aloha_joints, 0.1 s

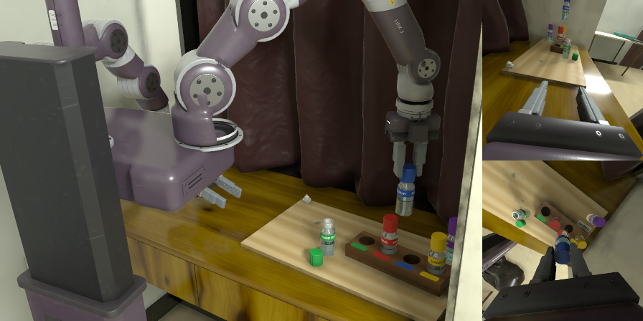R joints 53 42 3 104 0 32 97, 305 -515 261, -2 2 -100, 50 -86 -2, 29. L joints -3 81 48 40 -100 -76 -170, 361 -43 71, -18 -95 -26, -98 19 0, 57. Torso joints 830. Base. Camera -734 -704 770, 79 44 -42, 46 -88 -6
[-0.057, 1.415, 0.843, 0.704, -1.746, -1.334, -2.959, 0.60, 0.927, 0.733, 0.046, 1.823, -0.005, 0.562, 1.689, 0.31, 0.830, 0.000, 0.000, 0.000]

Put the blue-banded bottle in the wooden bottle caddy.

[-0.056, 1.417, 0.841, 0.702, -1.747, -1.335, -2.957, 0.60, 0.970, 0.864, 0.073, 1.726, -0.007, 0.491, 1.606, 0.25, 0.830, 0.000, 0.000, 0.000]
